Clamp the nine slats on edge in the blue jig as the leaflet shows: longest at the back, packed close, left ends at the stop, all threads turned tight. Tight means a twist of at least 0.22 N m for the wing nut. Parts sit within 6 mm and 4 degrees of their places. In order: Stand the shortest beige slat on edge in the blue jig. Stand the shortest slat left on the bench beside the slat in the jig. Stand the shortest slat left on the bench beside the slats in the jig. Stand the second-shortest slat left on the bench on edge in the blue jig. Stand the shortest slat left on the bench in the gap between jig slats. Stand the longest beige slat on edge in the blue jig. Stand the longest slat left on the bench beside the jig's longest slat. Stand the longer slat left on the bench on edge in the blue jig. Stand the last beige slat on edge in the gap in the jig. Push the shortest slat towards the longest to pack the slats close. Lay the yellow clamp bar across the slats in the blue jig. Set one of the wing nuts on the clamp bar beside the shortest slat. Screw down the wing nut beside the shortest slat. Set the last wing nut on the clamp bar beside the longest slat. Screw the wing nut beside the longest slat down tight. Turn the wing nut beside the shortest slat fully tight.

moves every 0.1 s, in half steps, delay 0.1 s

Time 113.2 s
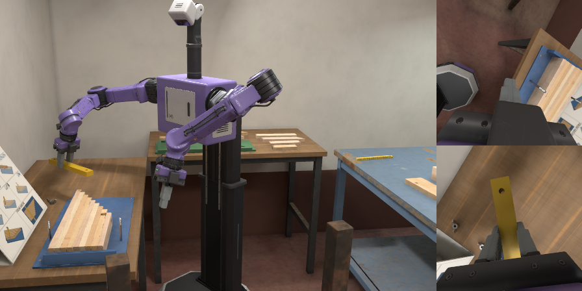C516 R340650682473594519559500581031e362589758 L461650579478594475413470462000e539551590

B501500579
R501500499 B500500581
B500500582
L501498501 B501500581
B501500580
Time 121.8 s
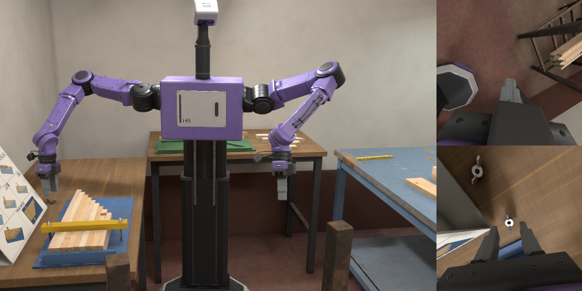C516 R335670655500600500523500597040e357567721 L559651597501594467463470412000e609551662

hold
R500522500
R500544500501498499492
R501556499
R501550499500498500500
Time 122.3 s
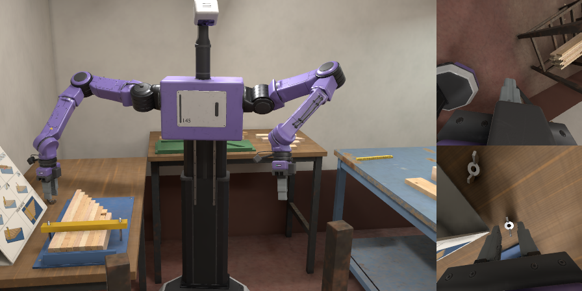C516 R335674655500600500523500597032e356569719 L559650597501594467463470412000e609551662

R501532499
hold
hold
R500498500500500500468
hold
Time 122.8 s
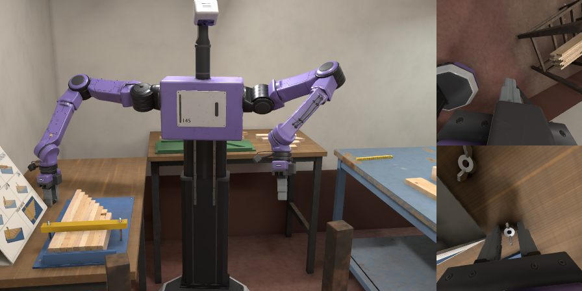C516 R336680655500600500522500598032e355571716 L559650597501594467463470412000e609551662

hold
hold
hold
hold
R505474494499498501500
R515450484499498504500
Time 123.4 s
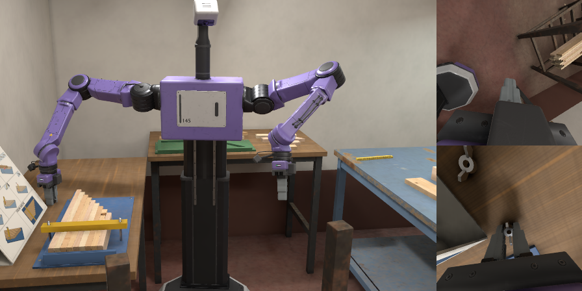C516 R336680655500600500522500598018e355571716 L559651597501594467463470412000e609551662

R534430463495496509500e509476519
R554428444492496515500
R569436427488494516500
R577446418487492515500
R581456414485490513500
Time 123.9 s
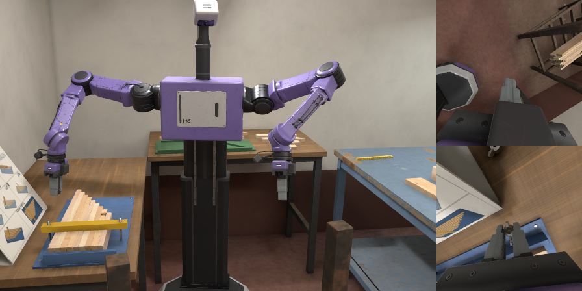C516 R346665643491599494518508598018e357568719 L559651597501594467463470412000e609551663

R582462412485490511500
R586466411485492508500
R590468412486492504500
R592472413489490501500
R592474416490490496500
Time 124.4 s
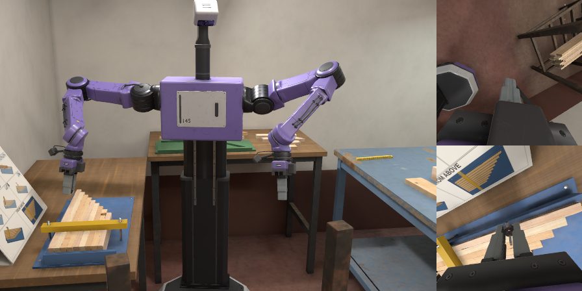C516 R366657623485597482510520598018e354573710 L559650597501594467463470412000e609551663

R592476416494490495500
R594478417497492492500
R595478419501492493500
R595478419504492490500
R597478420508492491500
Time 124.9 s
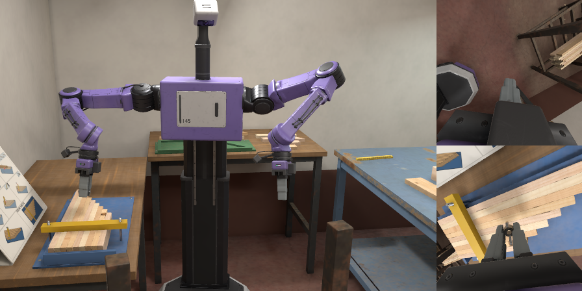C516 R387651604491597479504522597018e352581690 L559650597501594467463470412000e609551663

R598476421511492491500e534536382
R597476423515492492500
R597480426518492492500
R597482426519492493500
R591488429520492496500
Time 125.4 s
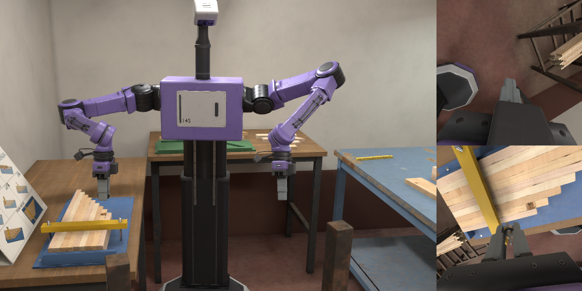C516 R409646586499599490499510599018e360588663 L559650597501594467463470412000e609551663

R574502445515494498500
R552516461511496499500
R526516480
hold
hold
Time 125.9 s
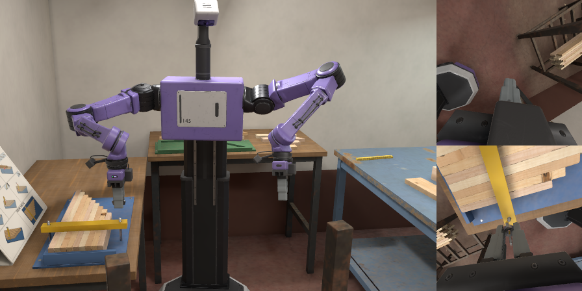C516 R423648575500600501496499600018e374589644 L559651597501594467463470412000e609551663

R499500501
hold
R500504500
R501522499
R501540499
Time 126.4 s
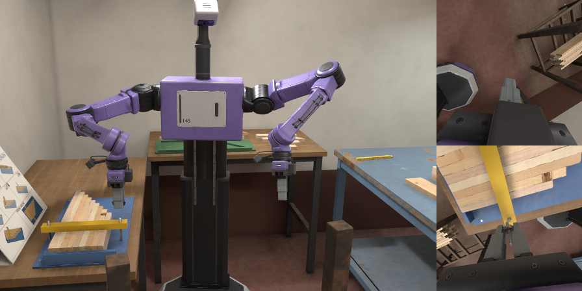C516 R423648575500600500496500600018e374590644 L559651597501594467463470412000e609551663

R501544499
R500538500
R501528501
R501522501
R500520500
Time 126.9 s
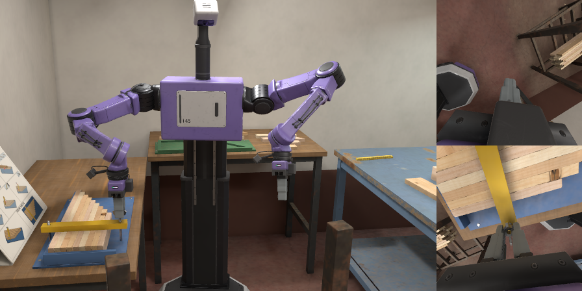C516 R423657575500600500496500600018e375593644 L559651597501594467463470412000e609551663

R500518500
R500516500
hold
hold
R500502500500544500500
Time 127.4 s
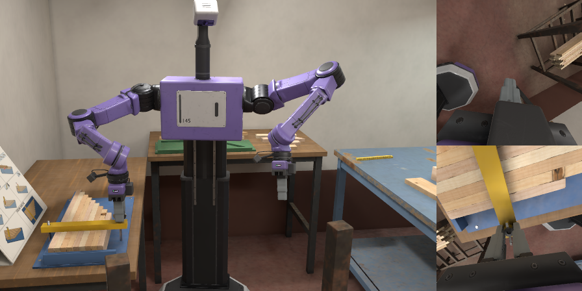C516 R423660576500600500496500600018e376595644 L559650597501594467463470412000e609551663

R501502499500588500500e503522506
R500502500500620500500
R500504500500618500526
R500502500500582500500
R501500499500540500500
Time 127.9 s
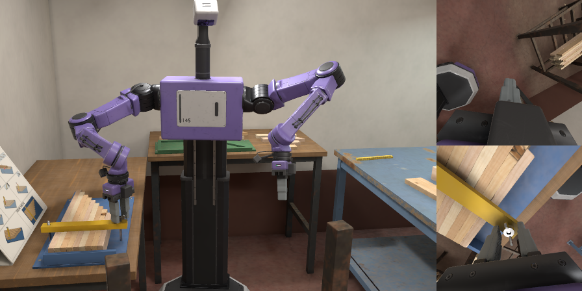C516 R423660575500600500555500583033e376598645 L559651597501594467463470412000e609551662

hold
R499498507
R489488544500496500500
R486478581500492500500
R511480577500490500500
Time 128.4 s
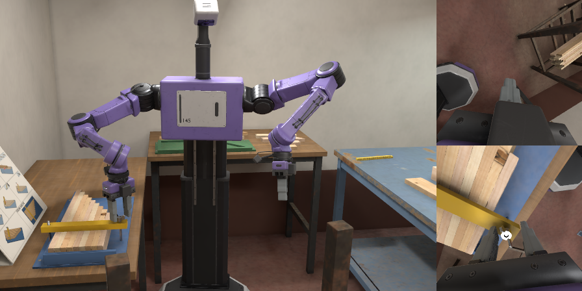C516 R422659580500600500568500573044e375599647 L559651597501594467463470412000e609551662

R551488548500488500500
R576496496500488500500
R580498456500488500500
R552500431503490500500
R516500426500490500500
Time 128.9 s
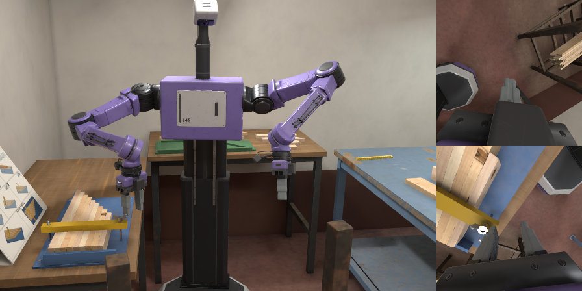C516 R433657583500600500562500579044e375598646 L559650597501594467463470412000e609551662

R467500444500490500500
R435500471499488499500
R416500510499488499500
R409500547500490500500
R434500573499492501500e435498566
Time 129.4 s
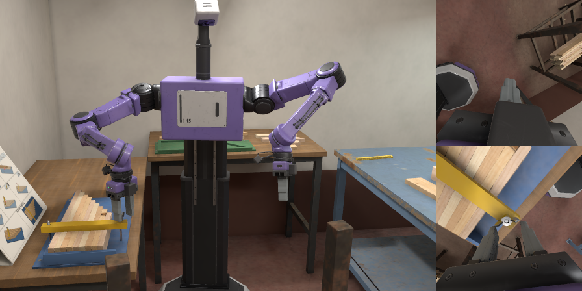C516 R426657573501600500555500583044e378597643 L559651597501594467463470412000e609551663

R470500578500492500500
R520502564501490501500
R557500538501490501500
R582502502501490501500
R585500469500490500500
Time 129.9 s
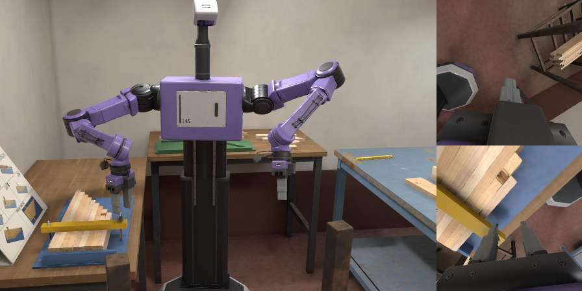C516 R424657588500600499548501588044e369596653 L559650597501594467463470412000e609551663

R562500443501488499500
R529500432500488500500
R483500439500490500500
R444498457499490499500
R415500493499490499500
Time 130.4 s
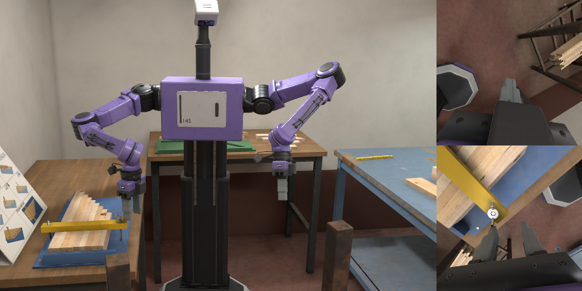C516 R432657576500600500540500592044e380597641 L559651597501594467463470412000e609551663

R405500525500490500500
R423500555499490501500
R458500570500490500500
R508502566500490500500
R548500549500490500500e496512510
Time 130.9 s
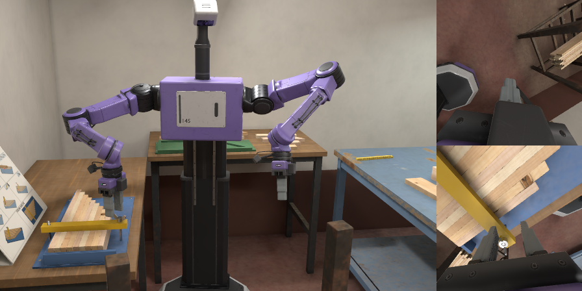C516 R416657584500600500533500595044e369594651 L559650597501594467463470412000e609551663

R579500517501490501500e526516475
R590500487501490501500
R574500457501488501500
R544500437500488500500
R495500437499490499500
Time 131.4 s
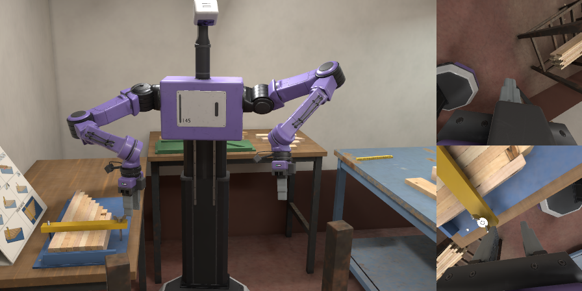C516 R432658584499600500524500597044e374597646 L559651597501594467463470412000e609551662

R453500447499490499500
R418500477499490499500
R403500506499490499500
R415500537500490500500
R446500559500490500500
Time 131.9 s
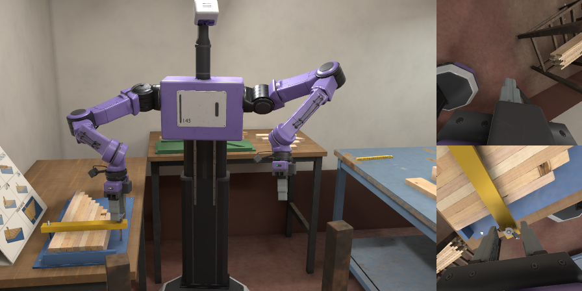C516 R421658576500600500517500599044e374595646 L559651597501594467463470412000e609551663

R495502565500490500500
R537500558500490500500
R572500533501490501500
R589500505501490501500
R582500472500488500500
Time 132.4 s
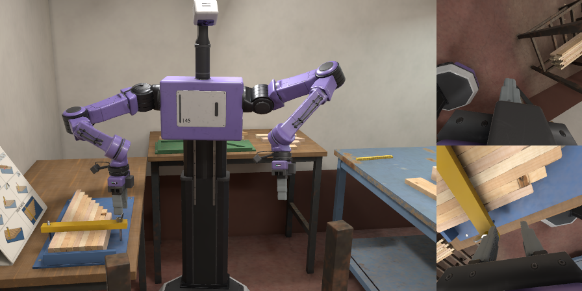C516 R423658588500600500509500600044e368594653 L559650597501594467463470412000e609551662

R555500448500488500500
R508500434500488500500e538506464
R469500439499490499500
R449500464499490499500
R447500490499492499500
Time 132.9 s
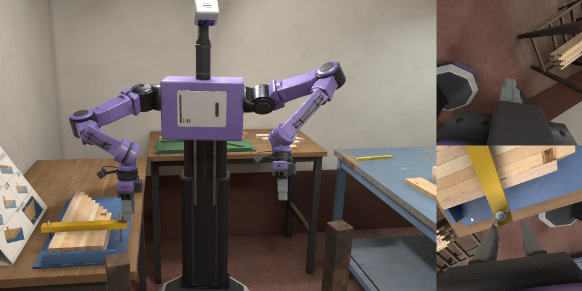C516 R430658578500600500500500600043e377595643 L559651597501594467463470412000e609551663

R465500503500494500500
hold
hold
hold
hold
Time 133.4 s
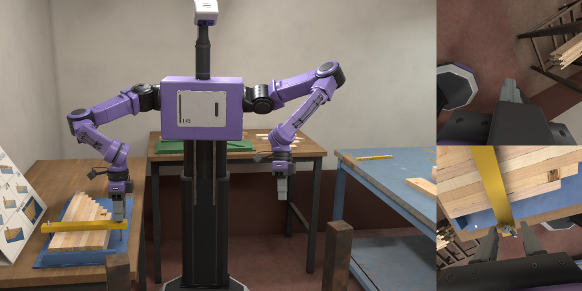C516 R423658577500600500496500600044e375594645 L559651597501594467463470412000e609551663

R485478513497492500500
R466458531497484500500
R439454555493472502500
R422468575492464503500
R409486585493458505500
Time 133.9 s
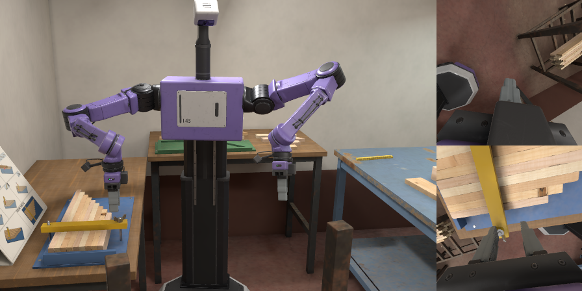C516 R417652581500600498487502599044e369591651 L559651597501594467463470412000e609551663

R407498588495456506496
R408506587495456509500
R408510587495456512500
R408514587495458514500
R405514587497458516500
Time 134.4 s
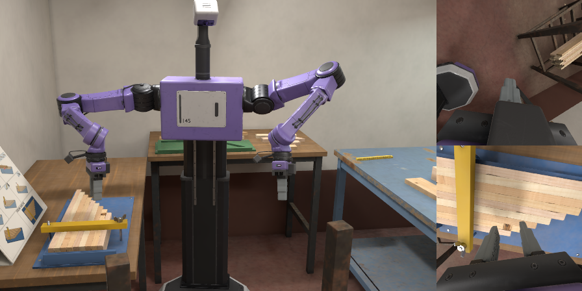C516 R394652603495599490451506587040e355584677 L559651597501594467463470412000e609551663

R405516587499458516500
R405516584501458517500
R405518584502460518500e508460602
R405518584504460520500
R404518586508460521500
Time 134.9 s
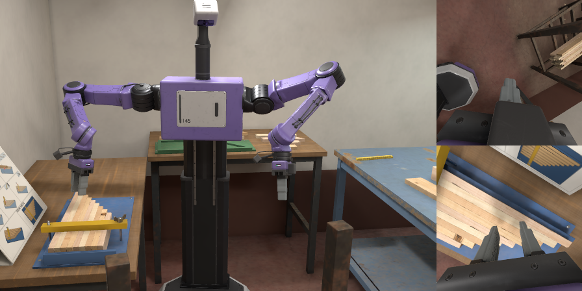C516 R372656623486598486425499566040e352577703 L559651597501594467463470412000e609551663

R402518584509460519500
R401520583511462521500
R399522581512462519500
R399524581514462518500e524464546
R398524580516462515500e520466534
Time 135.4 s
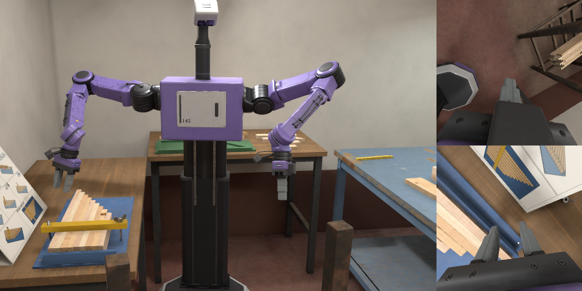C516 R349660642475596487409481538040e357568721 L559650597501594467463470412000e609551663

R399524579518460513500e517470523
R403522571518460510500
R411520562517460508500
R420516549517460505500
R431512537514458502500
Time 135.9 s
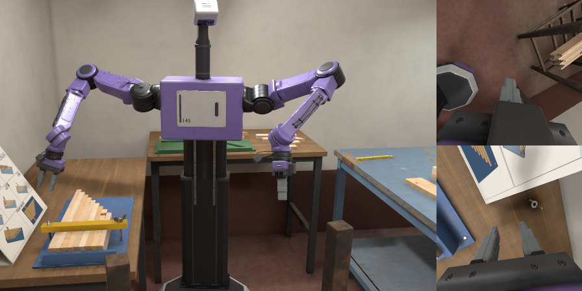C516 R327666658470595492405471504040e361562726 L559651597501594467463470412000e609551662

R440508527513456501500
R450506517513456501500
R459502509513456498500
R465500500511456497500
R470496494510456495500
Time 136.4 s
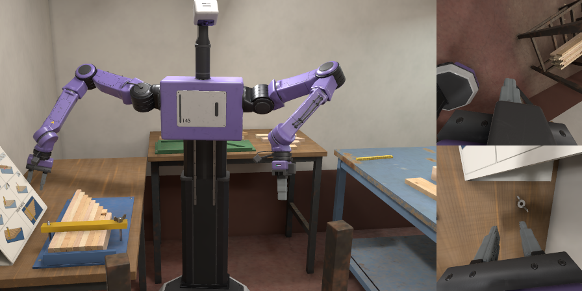C516 R315667663473596492409472468040e360561725 L559650597501594467463470412000e609551663

R477494487508456494500
R482492484508456494500e492504482
R486492479507456493500
R488492478507456493500
R489494476505456491500
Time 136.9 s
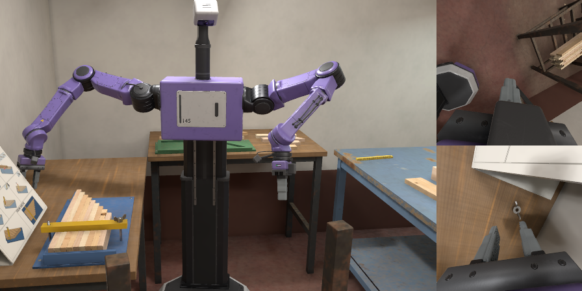C516 R310666661480598490423479440040e359562722 L559650597501594467463470412000e609551663

R489496476505456491500
R489502476505456491500
R492506476504458493500
R495518479503466494500
R495524485501474496500
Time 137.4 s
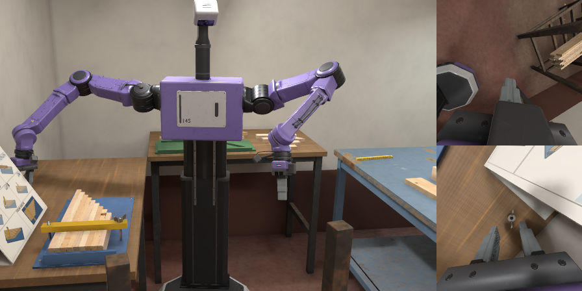C516 R307666655492599489450487415040e356567717 L559650597501594467463470412000e609551663

R498520490501486496500
hold
hold
hold
hold
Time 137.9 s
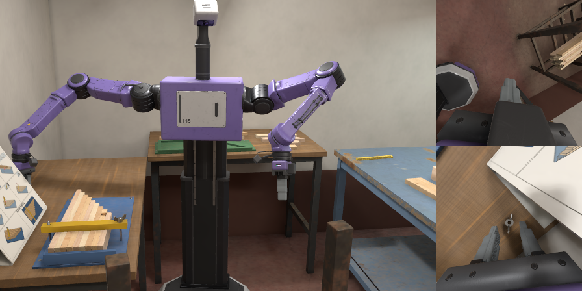C516 R307669653495599489457488411040e355570714 L559650597501594467463470412000e609551663

hold
R499508501494500503492
R500518503490500505500
R499532501490498505500
R497542494494498503496
R495544493
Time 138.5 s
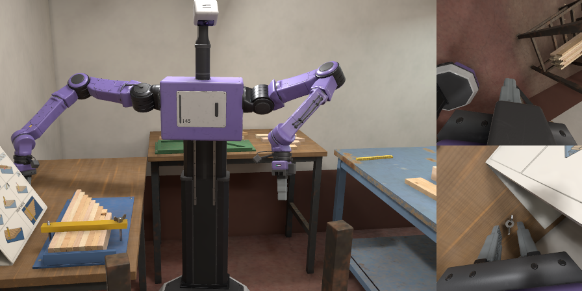C516 R307672653493599485457483411032e355570715 L559650597501594467463470412000e609551663

R497538492
R498522496
hold
hold
R500500500500500500472
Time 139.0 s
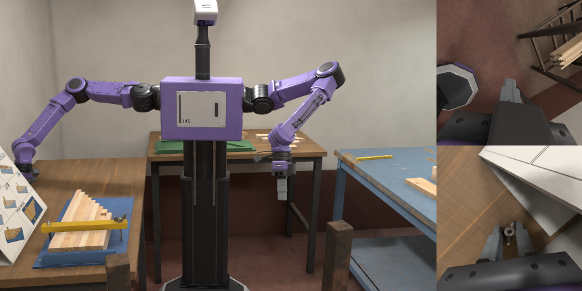C516 R306680652492598484458483411028e354574711 L559651597501594467463470412000e609551663

R500500500
hold
hold
hold
hold
R492480512500496500500e503486508
